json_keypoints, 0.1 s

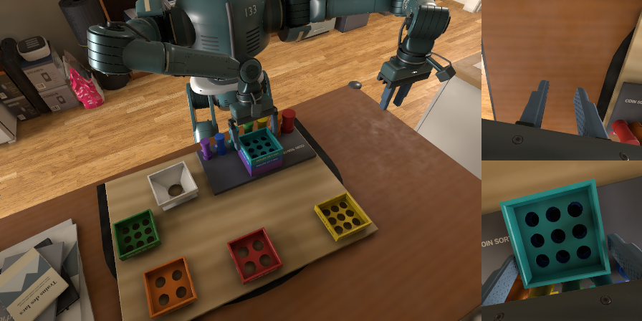R 372 12 101, 25 5 -97, 19 -98 0, 110. L 424 369 196, 1 1 -100, 10 -100 -1, 33. Base. Camera 913 -119 683, -63 9 -77, 21 98 -5
{"right": {"points": [341.2, 6.0, 216.7, 358.9, 75.8, 100.8, 384.1, -51.8, 100.8]}, "left": {"points": [423.4, 368.4, 316.2, 426.6, 343.0, 196.1, 421.6, 395.4, 196.4]}, "base": [0.0, 0.0, 0.000]}

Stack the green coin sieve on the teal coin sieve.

{"right": {"points": [345.8, 0.0, 250.0, 364.9, 69.1, 133.9, 385.7, -59.2, 133.7]}, "left": {"points": [423.3, 368.4, 316.4, 426.5, 342.9, 196.2, 421.5, 395.3, 196.5]}, "base": [-0.1, -0.1, 0.000]}
